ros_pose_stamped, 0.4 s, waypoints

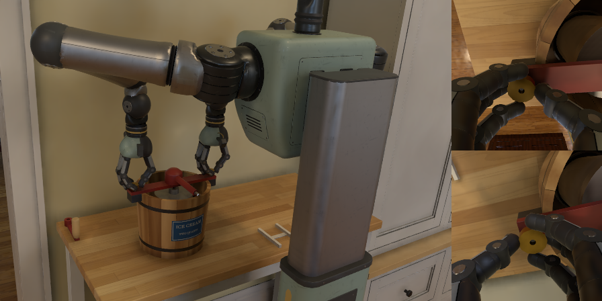R 384 34 230, 0 1 -100, 15 99 1, 25, tips 0 -16 144, 23 8 144, 0 26 148, -23 7 144. L 381 294 231, 0 2 -100, -16 -99 -2, 26, tips 0 17 145, 23 -8 144, 0 -26 149, -23 -8 144. Base. Camera -790 783 806, 78 -53 -35, -54 -84 6
right_pose: {position: {x: 0.3839, y: 0.0335, z: 0.2295}, orientation: {x: -0.076, y: -0.997, z: -0.003, w: 0.000}}
right_gripper: {position: 0.0247}
right_thumb: {thumb_x: 0.0000, thumb_y: -0.0159, thumb_z: 0.1442}
right_index: {index_x: 0.0230, index_y: 0.0076, index_z: 0.1441}
right_middle: {middle_x: 0.0000, middle_y: 0.0265, middle_z: 0.1485}
right_ring: {ring_x: -0.0230, ring_y: 0.0068, ring_z: 0.1441}
left_pose: {position: {x: 0.3814, y: 0.2943, z: 0.2309}, orientation: {x: -0.997, y: 0.078, z: 0.001, w: 0.008}}
left_gripper: {position: 0.0255}
left_thumb: {thumb_x: 0.0000, thumb_y: 0.0168, thumb_z: 0.1448}
left_index: {index_x: 0.0230, index_y: -0.0077, index_z: 0.1439}
left_middle: {middle_x: 0.0000, middle_y: -0.0265, middle_z: 0.1489}
left_ring: {ring_x: -0.0230, ring_y: -0.0076, ring_z: 0.1442}
base: {forward: 0.0000, left: 0.0000, turn_left: 0.000}

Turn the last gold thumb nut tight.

right_pose: {position: {x: 0.3845, y: 0.0333, z: 0.2365}, orientation: {x: -0.077, y: -0.997, z: -0.003, w: 0.000}}
right_gripper: {position: 0.0329}
right_thumb: {thumb_x: 0.0000, thumb_y: -0.0215, thumb_z: 0.1442}
right_index: {index_x: 0.0230, index_y: 0.0143, index_z: 0.1441}
right_middle: {middle_x: 0.0000, middle_y: 0.0315, middle_z: 0.1474}
right_ring: {ring_x: -0.0230, ring_y: 0.0141, ring_z: 0.1441}
left_pose: {position: {x: 0.3821, y: 0.2944, z: 0.2373}, orientation: {x: -0.997, y: 0.078, z: 0.001, w: 0.008}}
left_gripper: {position: 0.0344}
left_thumb: {thumb_x: 0.0000, thumb_y: 0.0229, thumb_z: 0.1437}
left_index: {index_x: 0.0230, index_y: -0.0144, index_z: 0.1443}
left_middle: {middle_x: 0.0000, middle_y: -0.0322, middle_z: 0.1475}
left_ring: {ring_x: -0.0230, ring_y: -0.0146, ring_z: 0.1442}
